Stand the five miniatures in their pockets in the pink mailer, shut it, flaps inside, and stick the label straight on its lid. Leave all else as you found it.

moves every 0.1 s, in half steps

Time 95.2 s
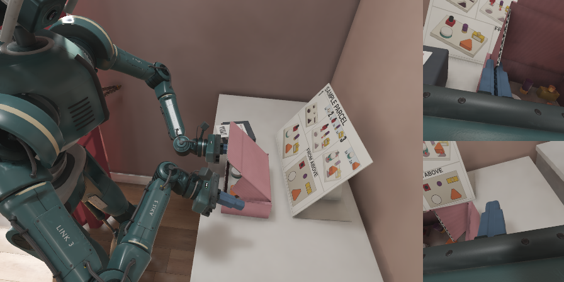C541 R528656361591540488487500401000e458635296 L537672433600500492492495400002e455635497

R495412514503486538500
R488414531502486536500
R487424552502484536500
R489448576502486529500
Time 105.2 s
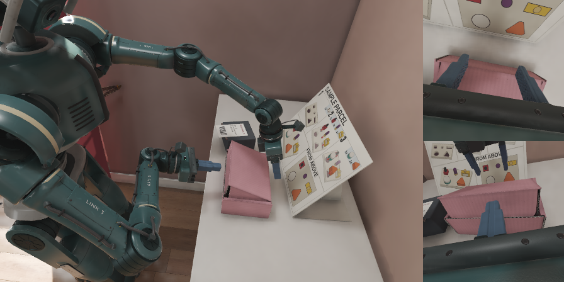C541 R516661402597524509510500400000e466643323 L560667408529596494489497401074e487599455

R530440500497500530500 L476476528482478489460
R554466502498500527500 L466494535479474488463
R571492502498500524500 L465500534478474487500
R566514501498500521500 L465504534478474487500
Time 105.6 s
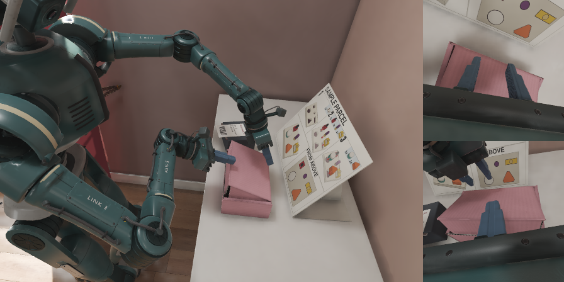C541 R527656402590542508509500400000e472636323 L554665415540591486507482402038e484595475

R544524502498500517500 L465502534479472488500
R516534501498500514500 L464502535479472488500e472500566
R494542502498500511500 L465502534478474487500e470500563
R484546502500500510500 L465502534478474487500e466510561
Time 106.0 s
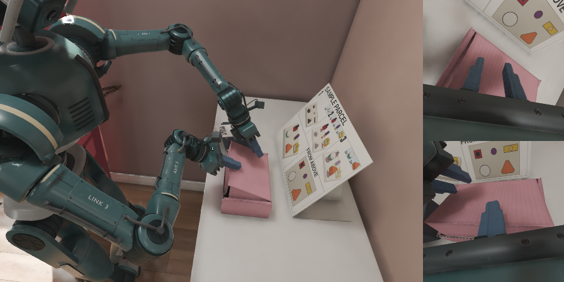C541 R530663403586550508509500400000e473635324 L546666423551584481523465409032e478595490

R485546504499500508500 L464502535478472487500
R488544501499500508500 L465502536478472487500
R493538500499500508500 L468502537478472487500
R497532500500500507500 L468500537480474487500
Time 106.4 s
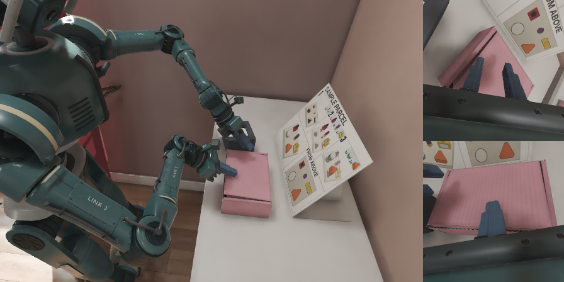C541 R528671403583555507509500400000e471638325 L539666430563575480536449422032e469600502

R498528501500500507500 L465500536480474487500
R498518501 L465502536478472487500
R500504500 L466502538478472487500
R500484497 L466502538479474486500
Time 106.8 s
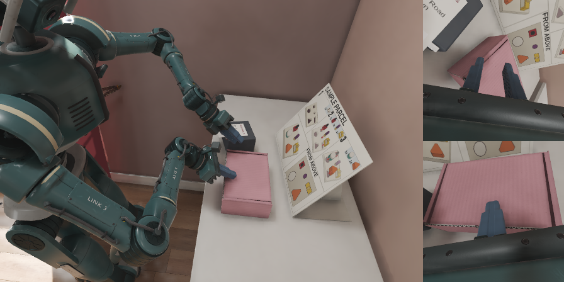C541 R528674403581558508509500400000e470639326 L531666438574565483544434439032e459607511

R503466490498500501530 L464502539479474486500
R506458468 L464500539478472487500
R507464442 L464500539478472487500
R512474419 L465500536479472486500
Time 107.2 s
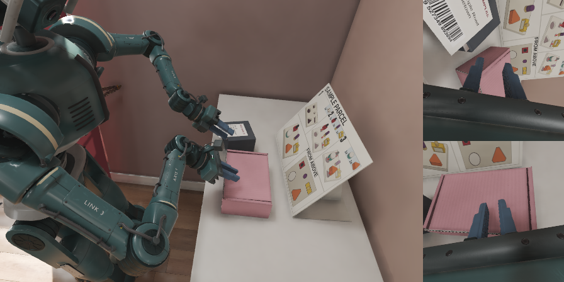C541 R528667397581558507509500400017e471636319 L524666445581557488547423457032e448612517

R512484406 L465500536479474486500
R513488400 L464500539479474486500
R513488400 L463502540479472486500
R513488400 L463502540479472486500
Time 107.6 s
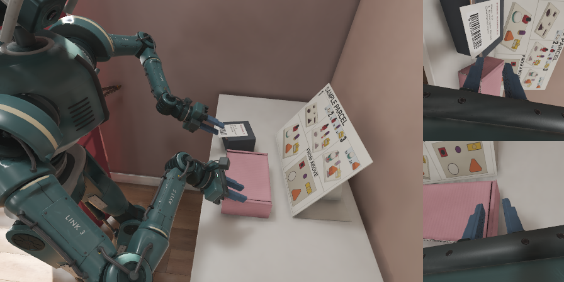C541 R531663374581558507509500400030e466630301 L516665455589545498544412482032e440615520

R512490403 L464504539478474487500
R512488406 L467508540480474487500
R510490413 L471514534482476489500
R508492431 L485524524488484491500
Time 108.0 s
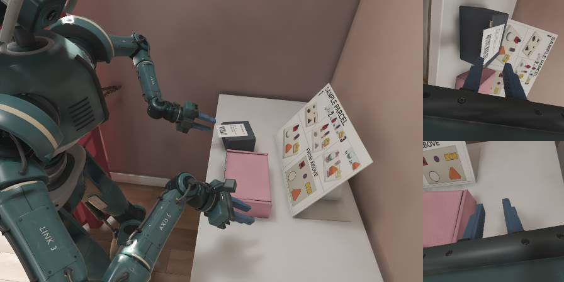C541 R533661355581558507509500400030e457623285 L509667462592538508538407503032e433617522

R508494454 L498532514495492496500
R505498476 L504524505
hold
hold
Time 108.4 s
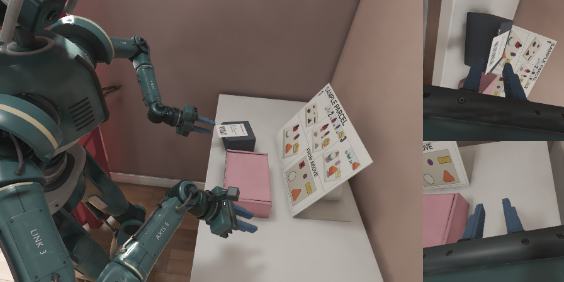C541 R534661350581558507509500400030e454620281 L509671463592537510537407504032e433619521

hold
hold
hold
L500502500
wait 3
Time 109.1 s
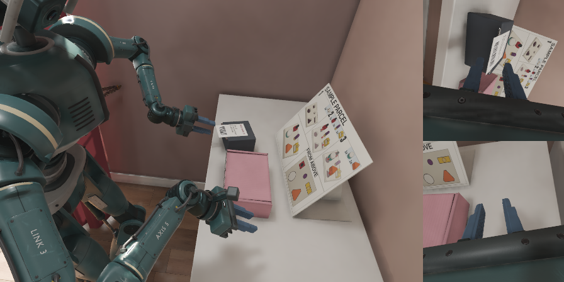C541 R534661350581558507509500400030e454620281 L509671463592537510537407504032e433619521

L514512502500496500490e514506492
L528522504500494500500e524512485
L535520504
L532510503500498500500
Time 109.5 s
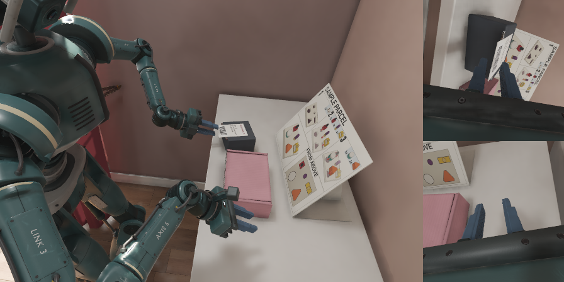C541 R534661350581558507509500400030e454620281 L514675464592537512537407505022e437621519

L521502502
hold
hold
L498500501500500500478
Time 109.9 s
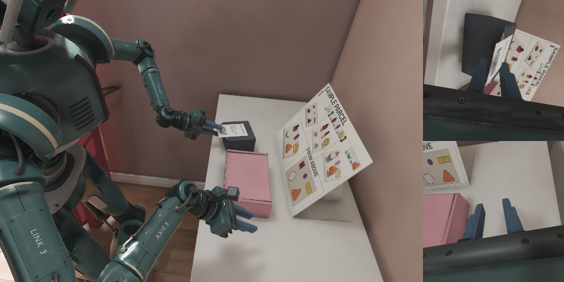C541 R534661350581558507509500400030e454620281 L517675464592537513537407505022e438622518

hold
hold
L500500500
L500498500
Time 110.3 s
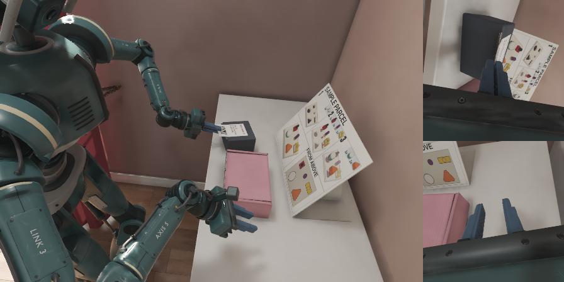C541 R534660350581558507509500400030e454620281 L517674464593536513535407505001e438621518

L500494500
L503482500
L503464500
L503450500
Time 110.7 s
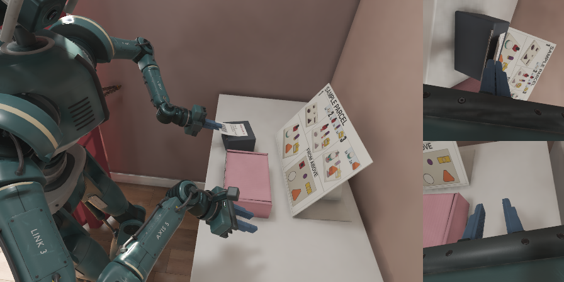C541 R534661350581558507509500400030e454620281 L518670464592537513537407505000e437619519

L497438500
L492428493
L499432466500504500500
L509446436500508500500e541504482
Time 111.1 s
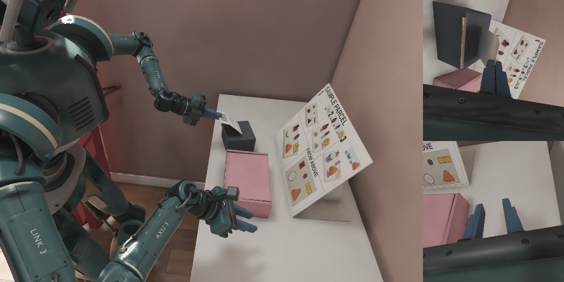C541 R534661350581558507509500400030e454620281 L517656461592537512537407505000e437615521

L522472409500512500500e563524460
L529496396500514500500e570536447
L533508393500514500500
L531508394500514500500
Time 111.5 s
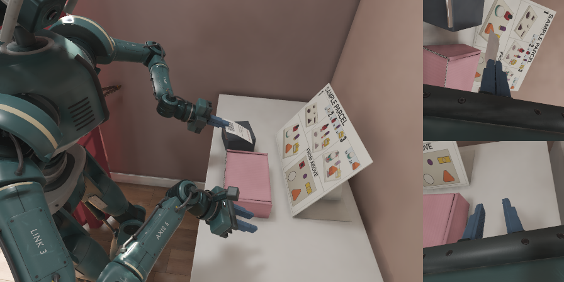C541 R534661350581558507509500400030e454620281 L522653441593537503537407501000e451621511

L530508393500514500500
L530508393500514500500e556526428
L530508397500514500500e552518429
L528506404500514500500e542514433
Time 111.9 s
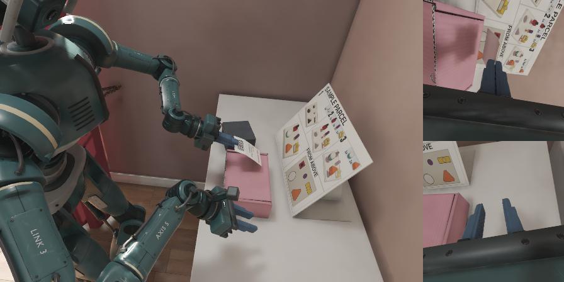C541 R534661350581558507509500400030e454620281 L529655419593537494537407497000e463627495

L521506424498512501500e530510447
L513502448e521506464
L506502475500504500500
hold
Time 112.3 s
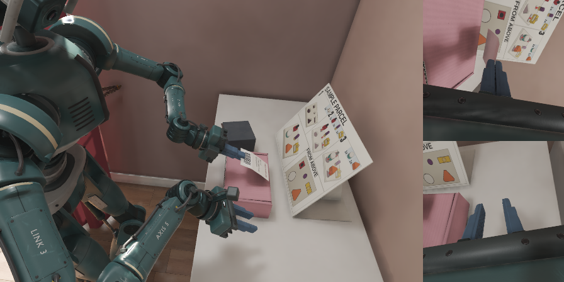C541 R534661350581558507509500400030e454620281 L532656407592538489537407496000e468629487

L500500500
hold
R501500502500498500470 L500504500
R508502514500492500500 L500520503500496500500
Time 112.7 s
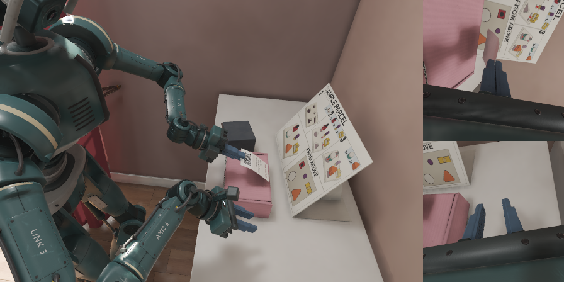C541 R534661351581558508509500400025e454620281 L532656407592537488537407495000e468629487

R516506528500484503500 L498540504500492500500
R524510545499476506500 L492546503
R531510554498470507500 L485544504
R535512564498466507500 L482542503
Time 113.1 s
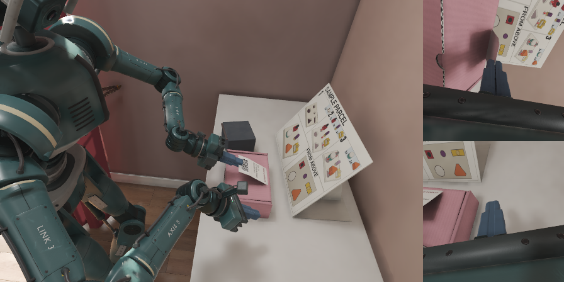C541 R539662359577560520525500403000e459619284 L531664407592537492537407497000e466634485

R533514568498468507500 L484540502
R528516567498476507500 L488536501
R522516566498486504500 L491530502
R518518567 L494518499e499502496
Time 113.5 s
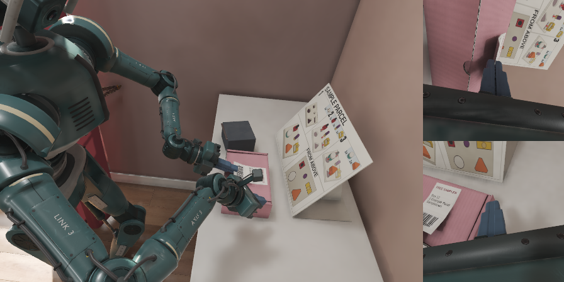C541 R545665371570564531541500409000e467619293 L528671408592537492537407497000e463637485

R515518564
R512522553 L500500500
R508524541
R504528522
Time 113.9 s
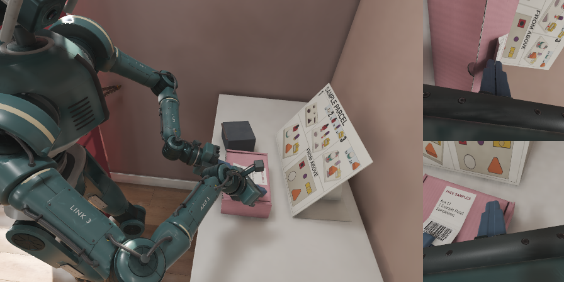C541 R548670384570564532542500409000e472623303 L528673408592537491537407497000e463637485

R500528507
R500520500
hold
hold
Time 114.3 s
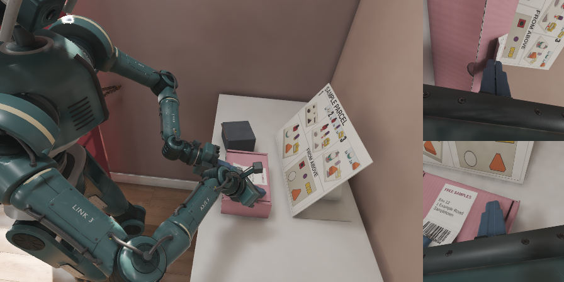C541 R548673386570564532542500409000e472624305 L528673408592537491537407497000e463637485

L500500500500500500514
hold
hold
hold
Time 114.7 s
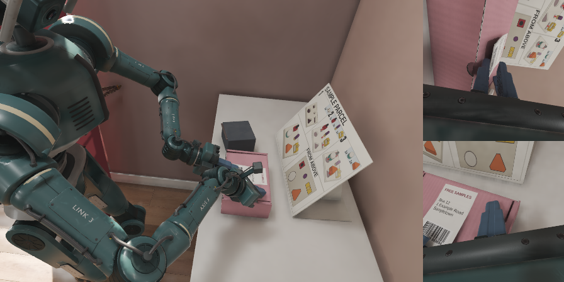C541 R548673386570563532542500409000e472625305 L528672408592537491537407497014e463637485

L497500500500498500508
L490492500
L478488501
R498508497500500503500 L471482504
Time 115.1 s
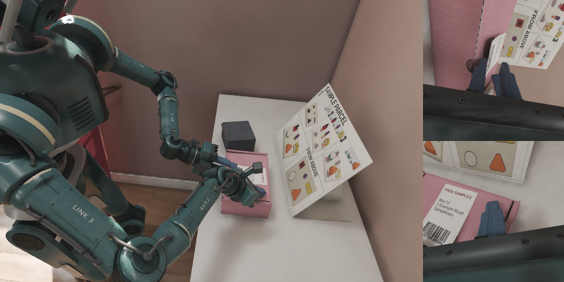C541 R548673386570563532542500409000e472625305 L525671408593537492537407497022e463637485

L470480513
L478478534
L492472559
L508470581e478456574
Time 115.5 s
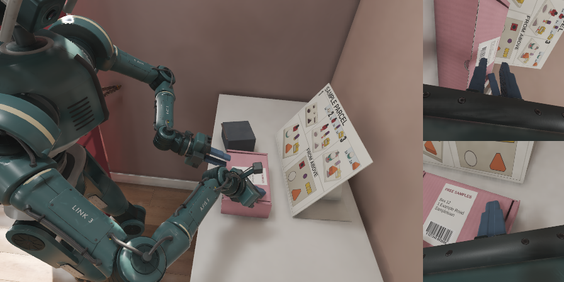C541 R548673385570564533542500409000e472624305 L521666415592537492537407497022e460634493

L521474594500500503500e473444580
L534482599501500504500e468442577
R500506497 L546490601501500504500e465446566
R500494497 L552496599500500507500e465450556
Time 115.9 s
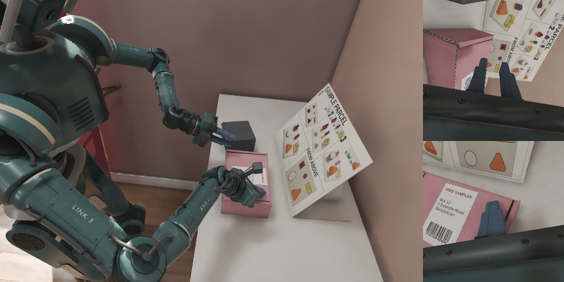C541 R548673385570564533542500409000e472624305 L527662435592539492539408497022e453623508

R501482502 L552496599500500507500e466452548
R502480519 L550494597499500506500e470454540
R503490540 L549496598501500504500e472458533
R507498560 L548496594502500506500
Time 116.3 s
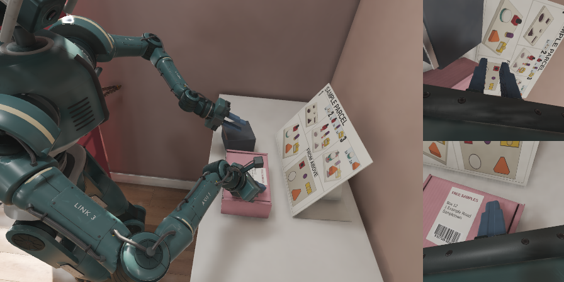C541 R548671388569564532542500409000e474624307 L537661453590543492543410497022e447613517

R508500571 L545496586500500507500
R508502574 L534496569
R508504567 L523498548
R505512544 L511500524
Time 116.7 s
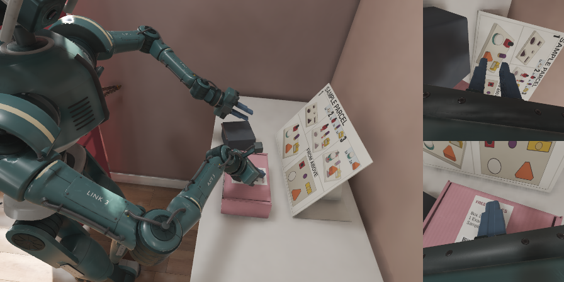C541 R550671404569564532542500409000e478625321 L546661470588546492546411496022e444608520

R500522517
R500520503 L500500500
R500506500
R500494497
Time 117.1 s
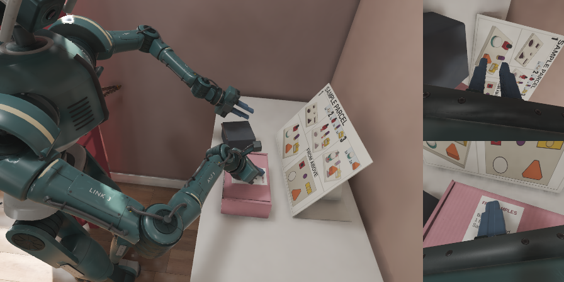C541 R551673407570564533542500409000e478626324 L546660471588546492546411496022e444608520

R496482498
R478480501
R458494504
R462514503
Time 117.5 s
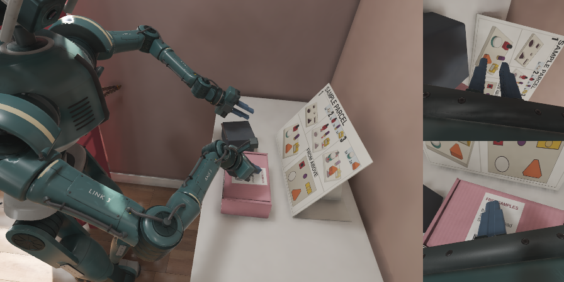C541 R546670407569564532542500409000e478626322 L546660471588546492546411496022e444608520

R480526503
R493520500
R497506502
R499492498
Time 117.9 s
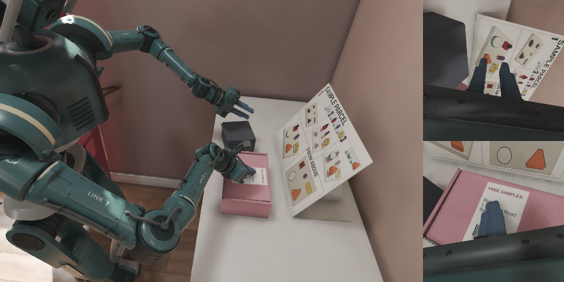C541 R543673407570564532542500409000e476628321 L546660471588546492546411496022e444608520

R497480500
R478480501
R461494504
R465514504
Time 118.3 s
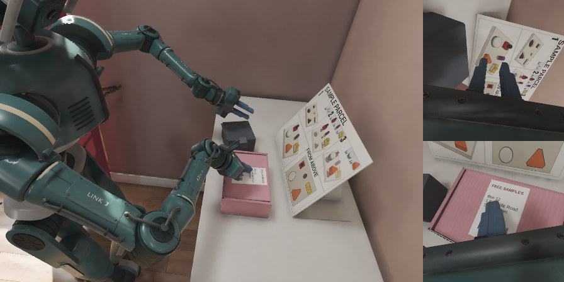C541 R539671408569564532542500409000e476628320 L546660471588546492546411496022e444608520

R481526504
R491520502
R498504501
R499490498
